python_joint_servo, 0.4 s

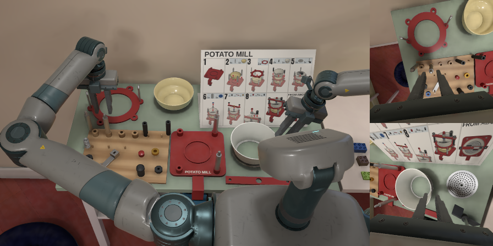R joints 117 37 -125 118 -71 48 -113, 528 -114 109, 0 31 -95, 1 -95 -31, 26. L joints 96 68 -88 92 92 -97 26, 583 514 155, 0 0 -100, 1 -100 0, 34. Torso joints 615. Base. Camera -299 214 1131, 65 1 -76, 3 -100 1
right.servo_j([2.037, 0.650, -2.181, 2.059, -1.237, 0.837, -1.981])
right.gripper.move(0.026)
left.servo_j([1.671, 1.181, -1.529, 1.613, 1.611, -1.701, 0.449])
left.gripper.move(0.034)
torso.move(0.615)
base.move(0.000, 0.000, 0.000)

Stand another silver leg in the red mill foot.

right.servo_j([2.040, 0.650, -2.178, 2.058, -1.231, 0.841, -1.983])
left.servo_j([1.639, 1.191, -1.610, 1.626, 1.594, -1.592, 0.449])
torso.move(0.612)
